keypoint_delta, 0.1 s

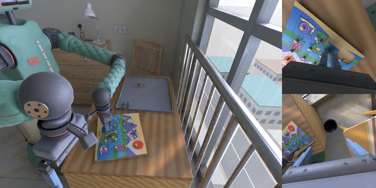R -169 377 237, 0 100 0, -26 0 -96, 110. L -177 639 602, 0 100 0, -55 0 84, 10. Base. Camera 702, 1 56 83, 100 -2 0

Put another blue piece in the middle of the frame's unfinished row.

R500500500500500500500500500 L494503495504500490494499507 B500500500
